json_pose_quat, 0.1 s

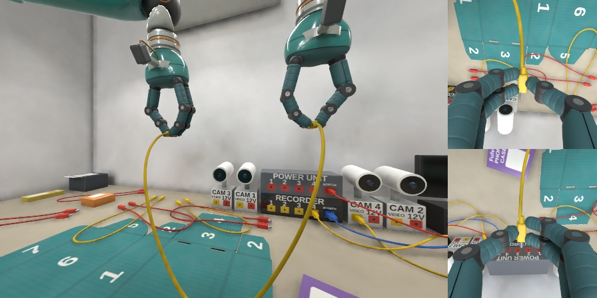R 459 -105 1112, 14 -1 -99, 14 99 1, 6, tips 0 -13 145, 12 11 146, -12 10 146. L 494 159 1103, 13 -2 -99, 13 99 0, 6, tips 0 12 145, 12 -11 146, -12 -11 146. Base. Head 7 0. Camera 194 11 1061, 99 12 0, 12 -99 0
{"right": {"position": [0.459, -0.105, 1.112], "rotation": [0.070, 0.071, 0.995, -0.002], "gripper": 0.006, "thumb": [0.000, -0.013, 0.145], "index": [0.012, 0.011, 0.146], "middle": [-0.012, 0.010, 0.146]}, "left": {"position": [0.494, 0.159, 1.103], "rotation": [0.063, 0.067, 0.996, -0.004], "gripper": 0.006, "thumb": [0.000, 0.012, 0.145], "index": [0.012, -0.011, 0.146], "middle": [-0.012, -0.011, 0.146]}, "base": [0.000, 0.000, 0.000], "head": [0.119, 0.001]}

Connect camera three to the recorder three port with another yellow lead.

{"right": {"position": [0.460, -0.105, 1.112], "gripper": 0.000, "thumb": [0.000, 0.006, 0.136], "index": [0.012, -0.004, 0.140], "middle": [-0.012, -0.006, 0.139]}, "left": {"gripper": 0.000, "thumb": [0.000, -0.006, 0.135], "index": [0.012, 0.003, 0.139], "middle": [-0.012, 0.004, 0.139]}, "base": [0.011, -0.026, -0.018]}
